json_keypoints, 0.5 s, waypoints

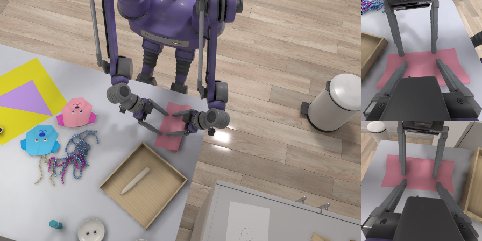R 443 120 771, 0 71 -71, 100 0 0, 80. L 434 160 765, 0 -71 -71, -100 0 0, 80. Camera 951 288 2009, -40 -7 -91, -27 96 4
{"right": {"points": [443.2, 35.1, 856.0, 393.2, 119.8, 771.2, 492.7, 120.2, 771.3]}, "left": {"points": [433.8, 245.1, 850.2, 383.6, 160.2, 765.5, 483.6, 160.0, 765.5]}}

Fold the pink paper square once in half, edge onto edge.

{"right": {"points": [449.9, 50.4, 848.0, 400.0, 135.1, 763.1, 499.6, 135.5, 763.3]}, "left": {"points": [433.8, 246.8, 851.0, 384.0, 162.2, 765.8, 484.0, 162.0, 766.1]}}
